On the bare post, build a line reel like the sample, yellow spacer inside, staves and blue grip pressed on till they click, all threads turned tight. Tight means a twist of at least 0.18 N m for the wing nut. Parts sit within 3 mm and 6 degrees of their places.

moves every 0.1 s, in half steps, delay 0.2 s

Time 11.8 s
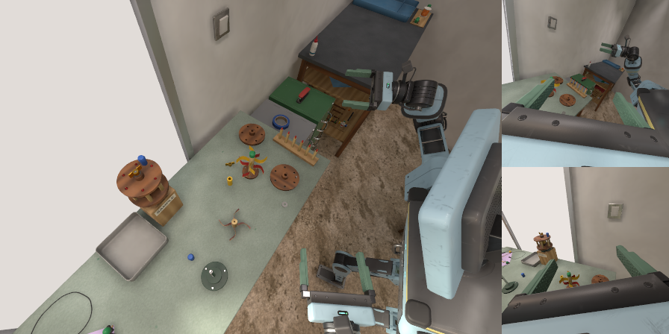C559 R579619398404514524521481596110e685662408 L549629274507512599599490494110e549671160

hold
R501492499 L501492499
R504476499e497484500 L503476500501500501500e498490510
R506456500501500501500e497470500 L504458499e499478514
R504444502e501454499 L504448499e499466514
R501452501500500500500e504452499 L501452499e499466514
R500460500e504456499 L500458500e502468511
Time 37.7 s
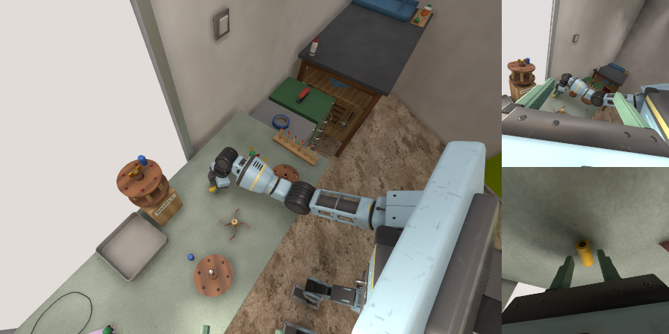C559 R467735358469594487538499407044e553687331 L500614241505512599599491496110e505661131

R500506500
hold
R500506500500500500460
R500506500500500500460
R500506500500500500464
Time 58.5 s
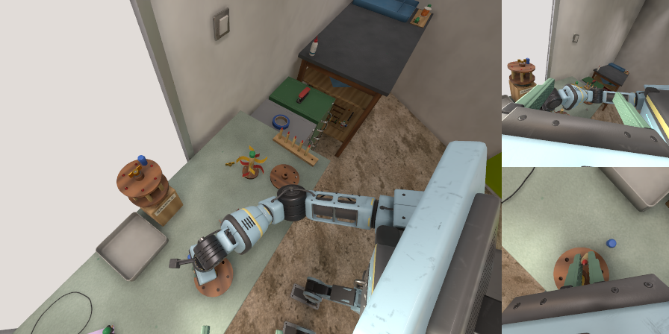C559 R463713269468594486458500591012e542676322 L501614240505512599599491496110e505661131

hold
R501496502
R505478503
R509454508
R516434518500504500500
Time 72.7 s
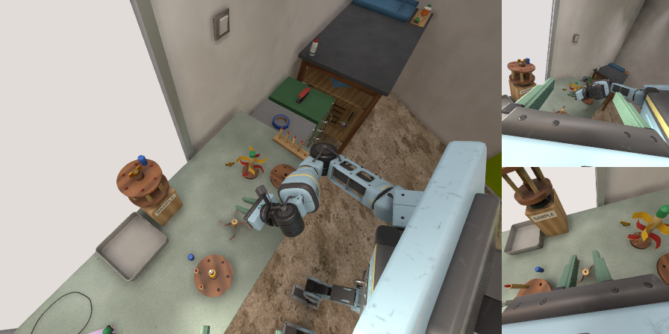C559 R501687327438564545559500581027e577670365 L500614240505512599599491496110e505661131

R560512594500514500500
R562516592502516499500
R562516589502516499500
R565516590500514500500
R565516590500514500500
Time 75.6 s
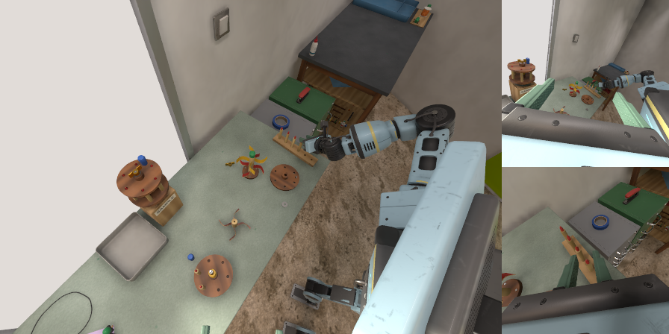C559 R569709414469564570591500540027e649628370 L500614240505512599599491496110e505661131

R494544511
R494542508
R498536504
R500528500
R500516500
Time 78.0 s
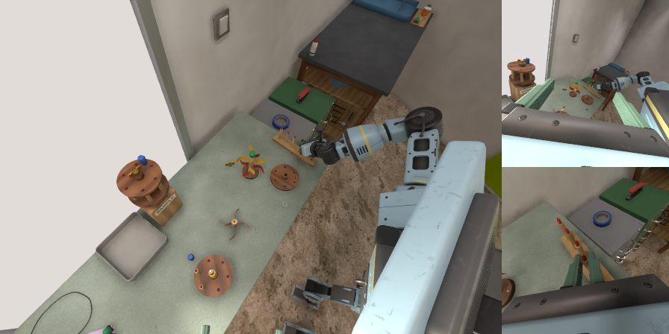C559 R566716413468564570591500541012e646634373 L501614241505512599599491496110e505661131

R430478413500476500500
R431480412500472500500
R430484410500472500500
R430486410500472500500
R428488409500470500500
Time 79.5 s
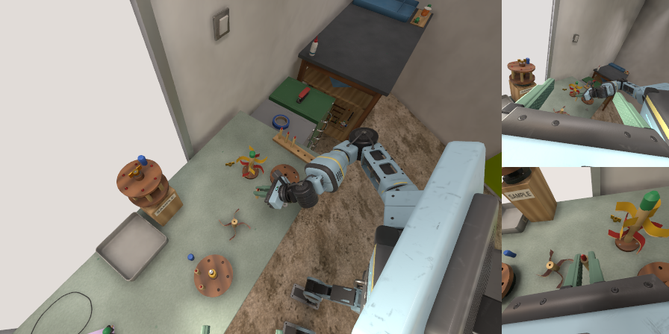C559 R510704337428564527535500594012e606667375 L501614240505512599599491496110e505661131

R434500406498470501500
R434500406500470500500
R433502405499470498500
R431504406499470498500
R434504406500472500500
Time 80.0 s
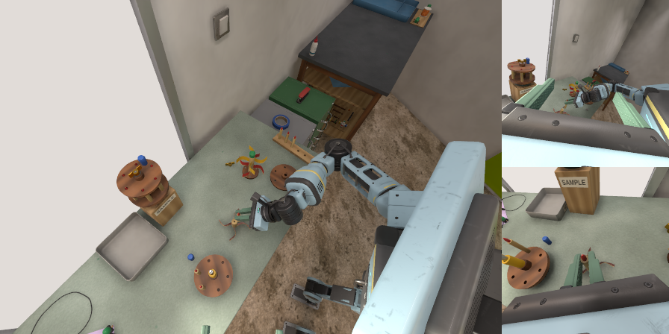C559 R492704312424564506507500600012e584674367 L501614240505512599599491496110e505661131

R436504408500474500500
R436506408500478500500
R438508413498484501500
R450514430498492501500
R464518452
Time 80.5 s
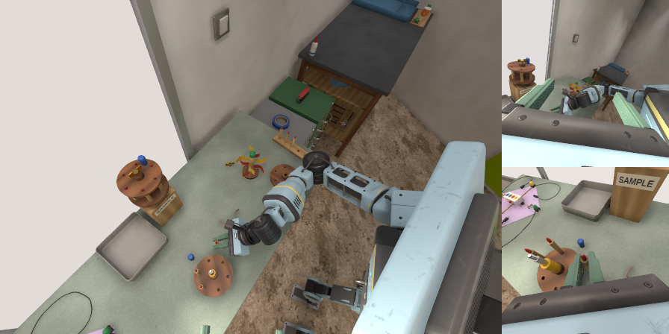C559 R476705289424564490487500599012e568676357 L501614240505512599599491496110e505661131

R482514476
hold
R501500502500500500500
hold
hold
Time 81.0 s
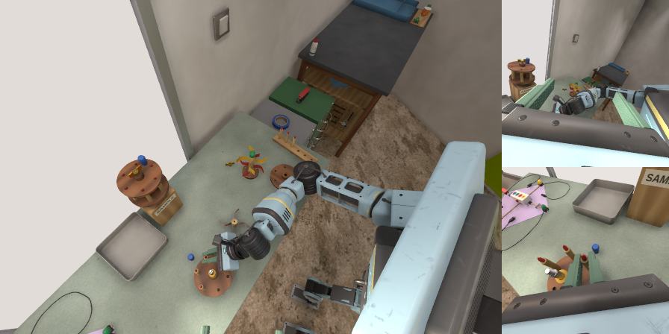C559 R469708280424564488485500599012e559679347 L501614240505512599599491496110e505661131

R501510502
R500522503
R500528503
R500526500
R500524500
R501526502
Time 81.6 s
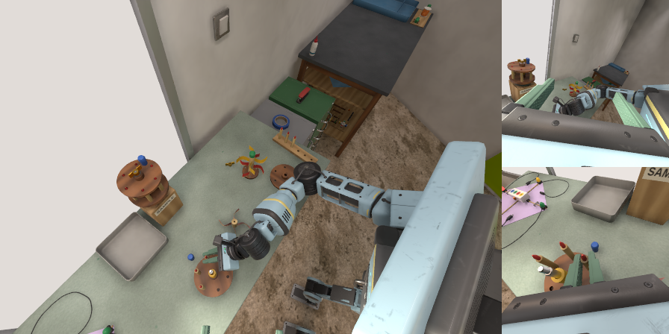C559 R469711280424564488485500599012e560680347 L501614240505512599599491496110e505661131

R501528502
R501524502
R501514502
R502502499
R502492499
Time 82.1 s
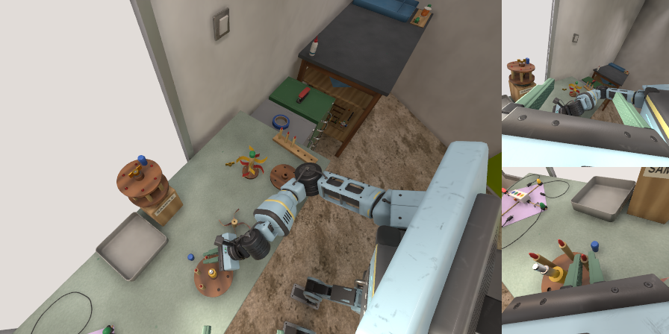C559 R469713280423562487485501599012e561681347 L501614240505512599599491496110e505662131

R503484500
hold
R500492500
hold
hold
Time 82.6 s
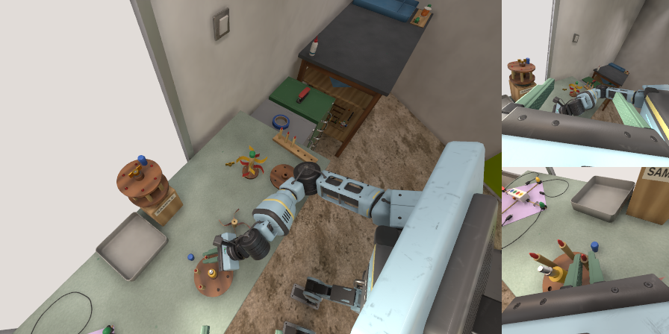C559 R469711280424564488485500599012e560680347 L500614240505512599599491496110e505661131

R500506500
R500512500500500500511
R500510500
hold
hold
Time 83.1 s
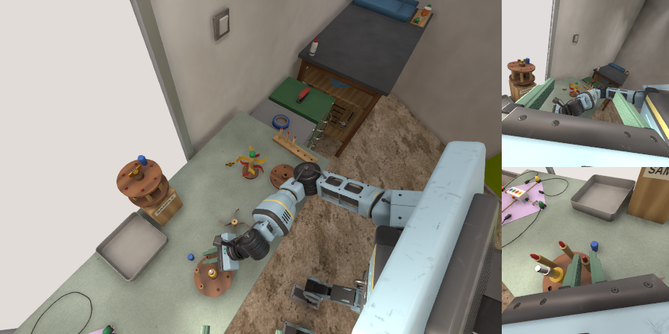C559 R469712280424564488485500599023e560680347 L501614240505512599599491496110e505661131

R503498500
R506478500
R512458505
R524454524500502500500
R536462548500504500500
R547474573500512500500
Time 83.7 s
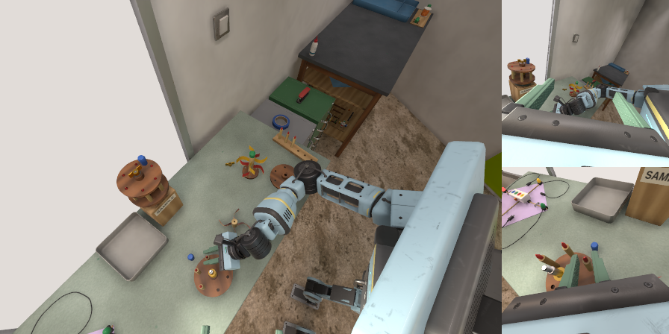C559 R471706281424564488485500599023e561677350 L500614240505512599599491496110e505661131

R556486586500518500500
R557492591500522500500
R557492593500526500504
R557492593500526500500
R559492595500526500500
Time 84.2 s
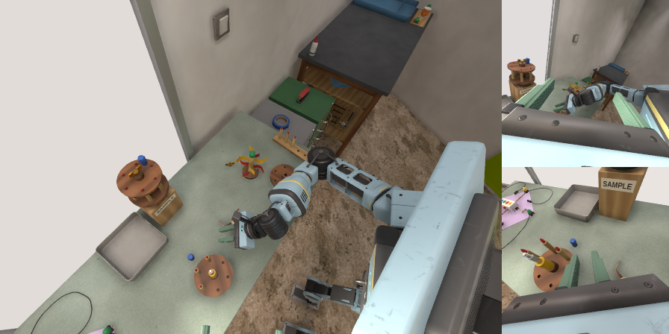C559 R483701300423564498497500600023e574674362 L501614240505512599599491496110e505661131

R560494594500528500500
R559496592500528500500
R559496592502526499500
R557496593502526499500
R560496594500528500500
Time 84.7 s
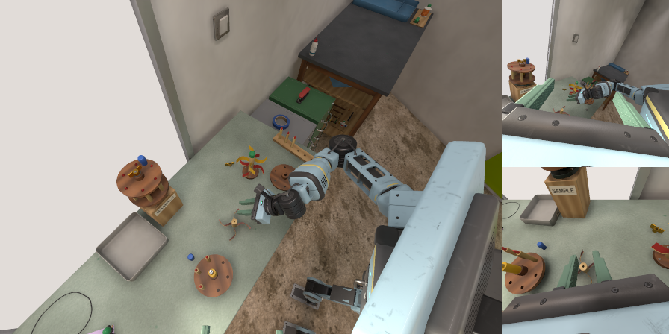C559 R501699328426564518524500597027e598667374 L501614240505512599599491496110e505661131

R560496594501528502500
R559498592501528502500
R560500591500526500500
R562500592500526500500
R562500592500528500500
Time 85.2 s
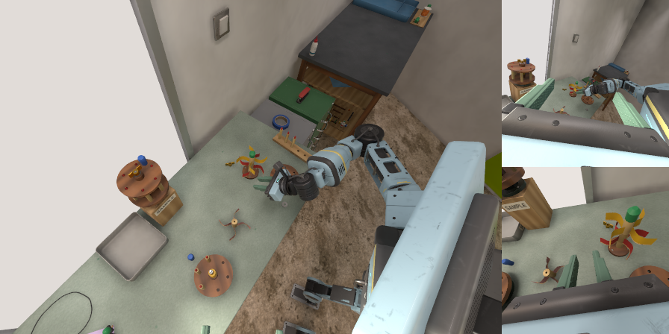C559 R515699351432564535546500589027e615659378 L501614240505512599599491496110e505661131

R560502594500528500500
R560502594502528499500
R562504592502526499500
R563506591500526500500
R563510591500526500500
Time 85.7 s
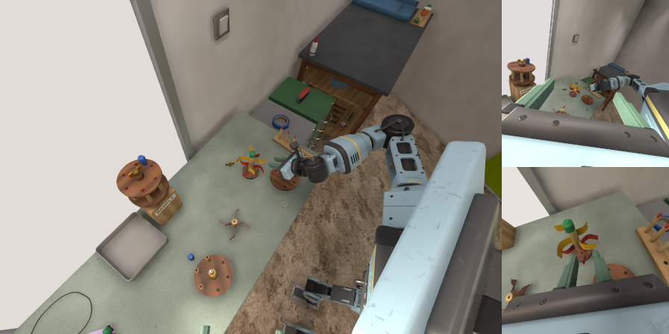C559 R533699379444564553569500573027e635644377 L501614240505512599599491496110e505661131

R562510589500526500500
R562514589500524500500
R562518589500522500500
R559520586500518500500e521488490
R554522580500512500500
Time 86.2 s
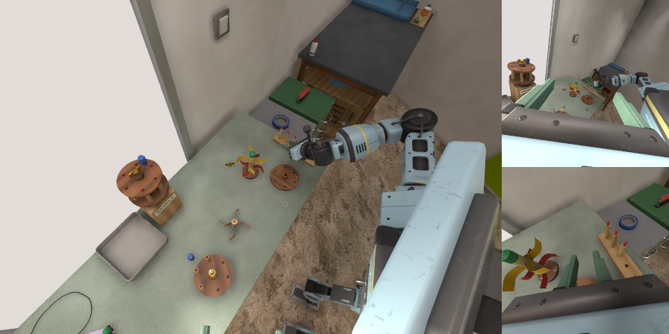C559 R548702401457564563583500556027e643636374 L500614240505512599599491496110e505661131

R541520562
R528516539
R513508518
hold
R500500500
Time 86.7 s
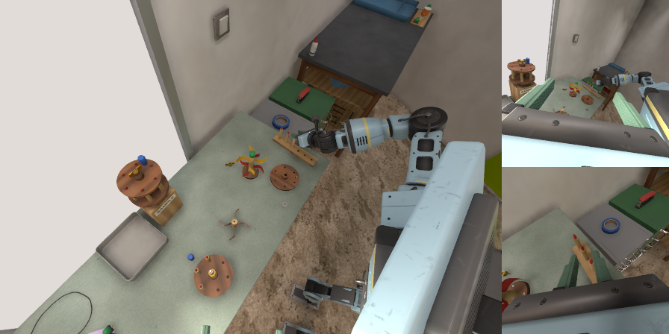C559 R561708420463564567587500549027e647632372 L501614240505512599599491496110e505661131

hold
R500504500
R497520503
R495536507502500499500
R495544507
R497544505
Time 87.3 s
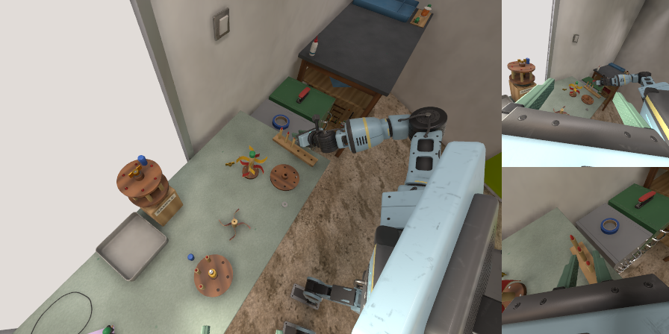C559 R560711421463564567587500549027e645635373 L501614240505512599599491496110e505661131

R498538504
R498532501
R500518500
hold
hold
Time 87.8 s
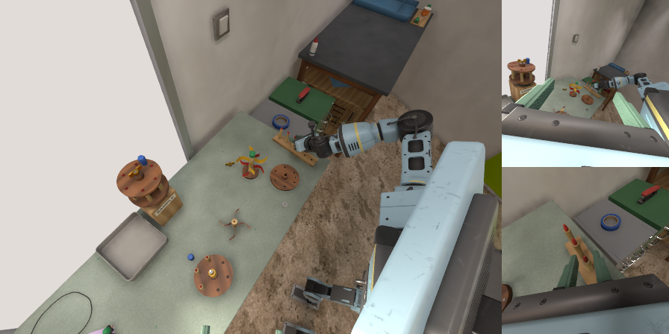C559 R560721422463564567587499549027e642639375 L501614240505512599599491496110e505661131

R500498500500500500472
hold
hold
hold
hold
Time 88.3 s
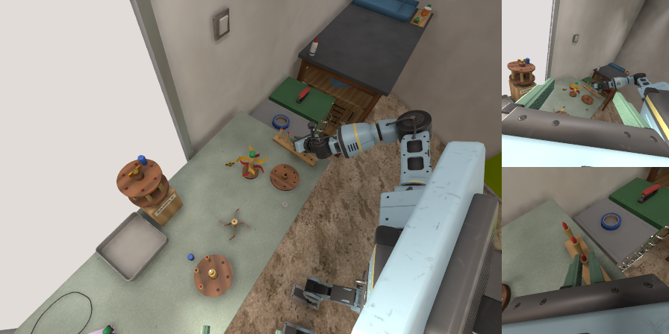C559 R560721422463564567587499549013e642639375 L501614240505512599599491496110e505661131

hold
R499482496
R493464485
R476458460500496500500
R458462436500492500500
R446464422500486500500
R441466416500482500500
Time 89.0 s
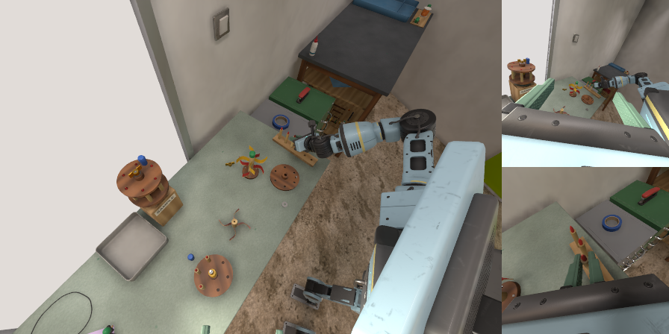C559 R556714416462564567586499550012e643637374 L501614240505512599599491496110e505661131

R439468415500480500500
R438468416500478500500
R436470418500476500500
R437470415497476500500
R439470415497476500500
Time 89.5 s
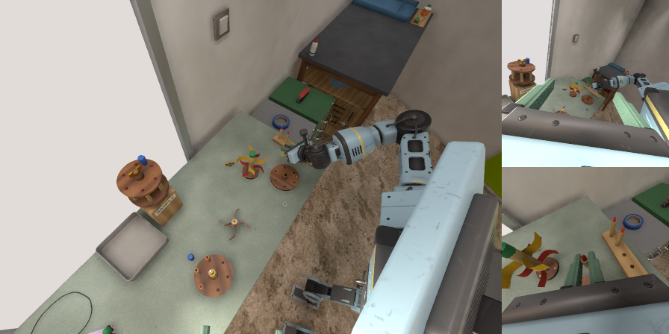C559 R542705396452564560578499563012e640640375 L501614240505512599599491496110e505661131

R438472413500474500500
R440474412500474500500
R441476411500476500500e443532507
R444478411500476500500
R444476408500474500500
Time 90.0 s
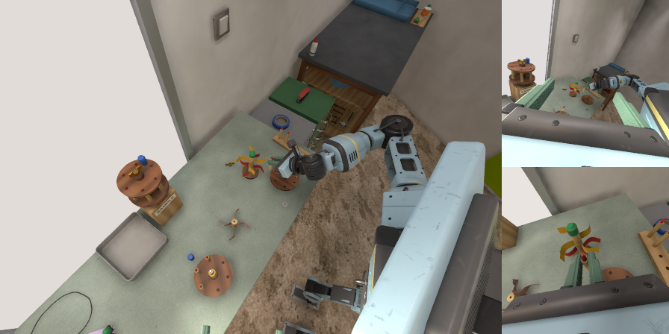C559 R526697372439564547561499579012e629649378 L501614240505512599599491496110e505661131

R447480406499474498500
R449482404500474500500
R450482403500474500500
R452484402498474501500
R454488402498474501500
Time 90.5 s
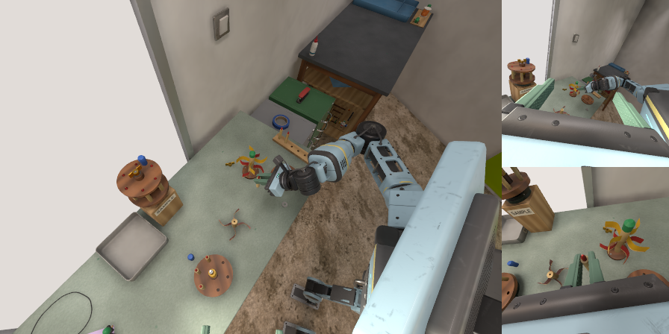C559 R510691344429564530538499592012e606660377 L500614240505512599599491496110e505661131

R457492402500474500500
R459492398500474500500
R460496397499476498500
R463500397499476498500e422512465
R466504397500474500500
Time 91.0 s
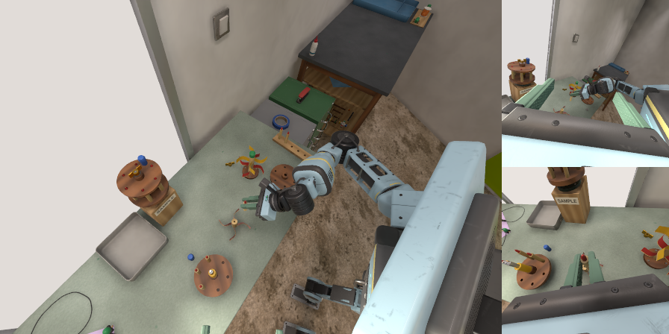C559 R500688320424564513517499599012e589666372 L501614241505512599599491496110e505661131

R468508396500474500500
R469514397500474500500
R469518397500476500500
R470524399498478501500
R472534400498480501500
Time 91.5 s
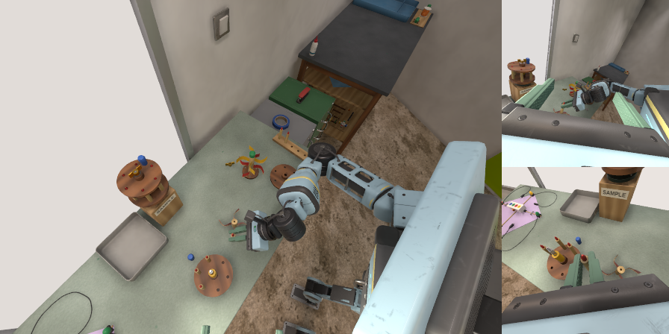C559 R490690288424565494491499600012e566671358 L500614240505512599599491496110e505661131

R472542407500482500500
R472552413500488500500
R473558423500494500500
R479558442
R487548464
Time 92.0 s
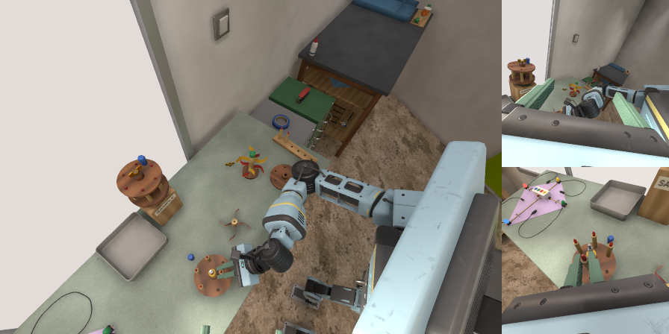C559 R483699265426565483477499597012e556677345 L501614240505512599599491496110e505661131

R496528483
hold
hold
hold
R498510501
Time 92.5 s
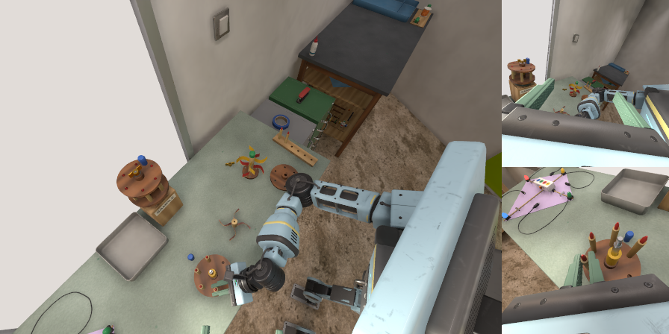C559 R480709256426564482476499597012e553682336 L501614240505512599599491496110e505661131

R501520502
R501524502
R501522502
R500522500
R501528502
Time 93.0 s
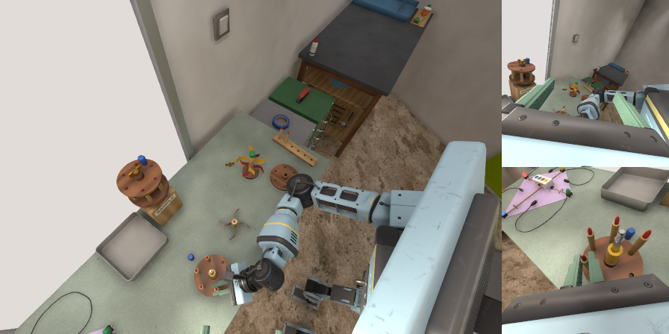C559 R480712256425564482476500597012e554684336 L501614240505512599599491496110e505661131

hold
hold
R500516503
R500504503
R498494501
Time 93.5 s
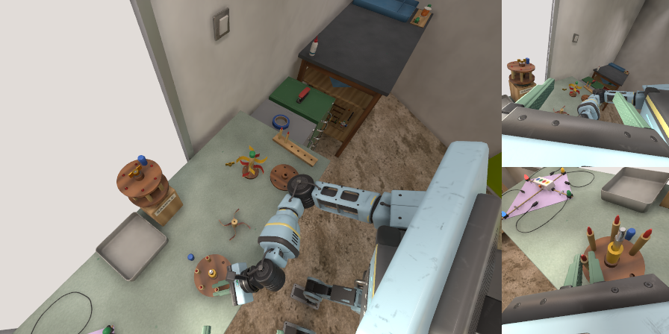C559 R480713256424563482476499597012e555684336 L501614240505512599599491496110e505661131

R498486501
R500486500
hold
R500496500
hold
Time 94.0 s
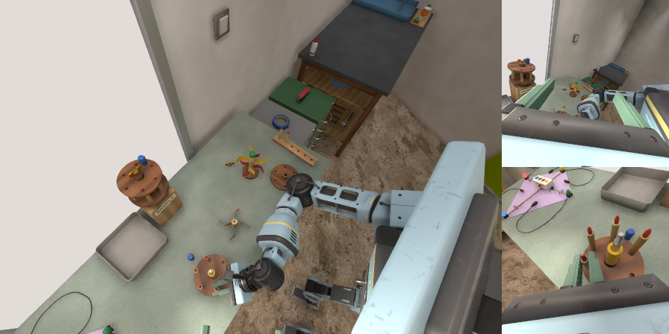C559 R480711256426565482476500597012e553683336 L500614240505512599599491496110e505661131

hold
R500506500
R501512502500500500511
R501512502
hold
hold
